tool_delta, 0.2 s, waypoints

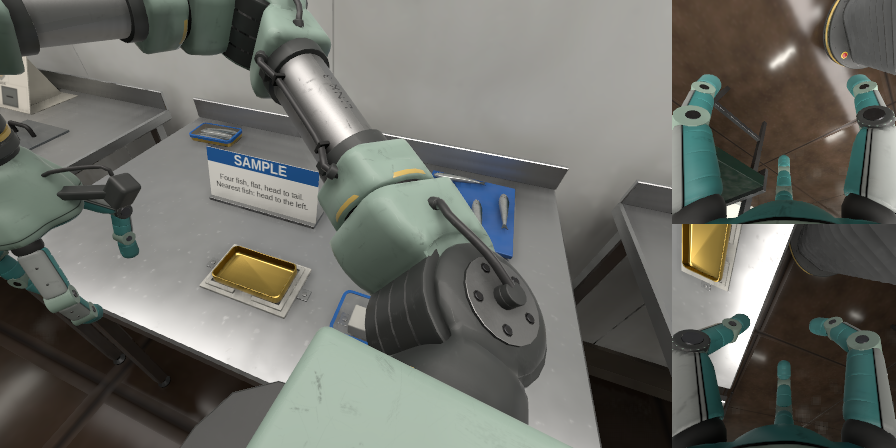R -264 273 195, -1 100 -1, -43 -1 -90, 72, tips 0 -51 146, 35 20 147, -35 20 147. L -398 290 -535, 0 100 0, 47 0 88, 142, tips 0 82 147, 71 -41 147, -71 -41 147. Base. Head -62 44. Camera 522, 0 69 72, 100 0 0

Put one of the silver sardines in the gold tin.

R513433513501501498480t500512500i491495500m509495500 L500500500500500500500 B500500500 E500500
